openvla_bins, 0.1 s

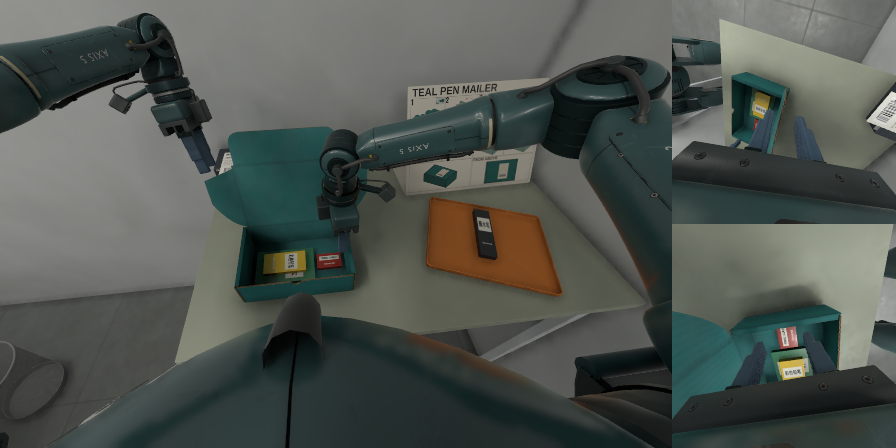R 9 26 559, 0 64 77, 18 75 -63, 52. L -268 -124 522, 17 82 55, -14 -53 83, 30. Base. Head -7 50. Camera 549, 0 -65 -76

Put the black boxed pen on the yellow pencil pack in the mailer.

147 124 129 127 120 119 121 128 128 128 128 128 128 68 128 128 128 128 128
